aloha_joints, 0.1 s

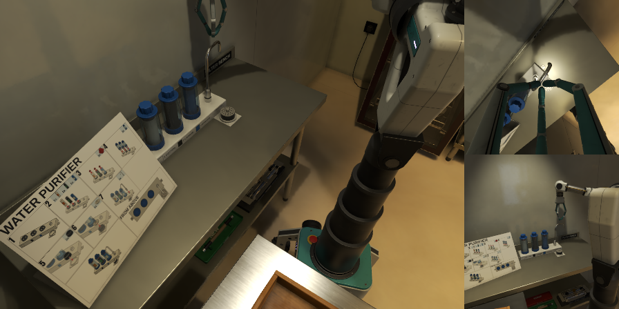R joints 75 57 -63 98 83 -105 -131, 586 -381 296, 0 0 -100, -98 18 0, 5, tips 0 -9 199, 8 5 199, -7 4 199. Torso joints 459. Base. Camera 270 683 884, 15 -65 -74, -97 -23 0
[1.306, 0.997, -1.099, 1.716, 1.447, -1.832, -2.293, 0.03, 0.000, -0.009, 0.199, 0.008, 0.005, 0.199, -0.007, 0.004, 0.199, 0.459, 0.000, 0.000, 0.000]

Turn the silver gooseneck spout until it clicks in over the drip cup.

[1.296, 0.998, -1.102, 1.715, 1.440, -1.820, -2.291, 0.03, 0.000, -0.009, 0.200, 0.008, 0.005, 0.199, -0.008, 0.004, 0.199, 0.459, 0.000, 0.000, 0.000]
